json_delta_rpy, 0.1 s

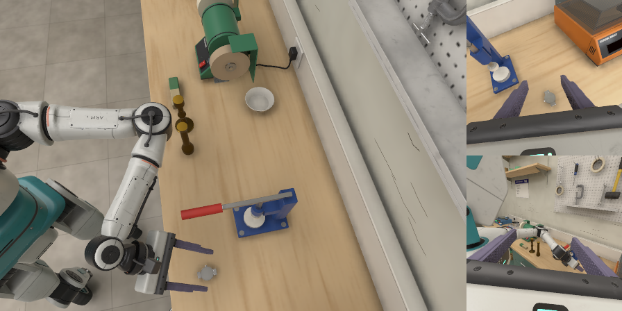R 298 -79 495, 4 100 -7, 99 -4 -11, 128. L 563 243 128, 65 33 -68, 44 -90 -3, 76. Camera 635 233 916, -21 36 -91, 83 55 2

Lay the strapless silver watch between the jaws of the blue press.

{"left": {"position": {"x": 0.0, "y": 0.1, "z": -11.9}, "rotation": {"roll": -0.6, "pitch": -0.1, "yaw": 1.1}}}
